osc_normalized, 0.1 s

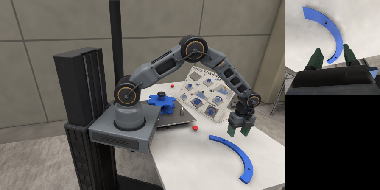R 570 122 113, 0 0 -100, 93 37 0, 59. Base. Camera 306 -607 607, -26 87 -42, 96 29 0

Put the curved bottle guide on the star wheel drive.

[0.075, -0.042, -0.105, 0.006, 0.005, 0.034, -0.25, 0.000, 0.000, 0.000]
